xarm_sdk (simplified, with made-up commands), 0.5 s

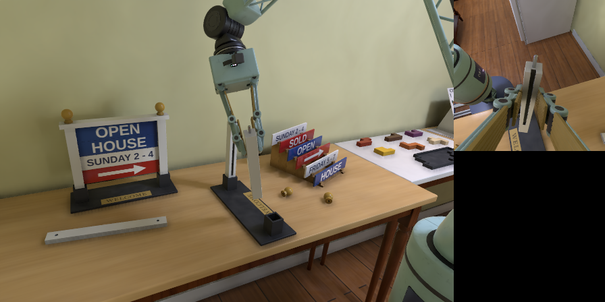R 440 -370 279, 2 59 -81, 91 -35 -23, 27. Base. Camera 809 239 566, -41 -82 -40, -90 43 4
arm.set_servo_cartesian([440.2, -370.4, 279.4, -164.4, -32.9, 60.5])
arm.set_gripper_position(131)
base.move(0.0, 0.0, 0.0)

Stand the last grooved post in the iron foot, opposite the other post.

arm.set_servo_cartesian([367.9, -356.7, 298.6, -177.4, -53.6, 87.7])
arm.set_gripper_position(0)
base.move(0.1, 0.0, 0.0)
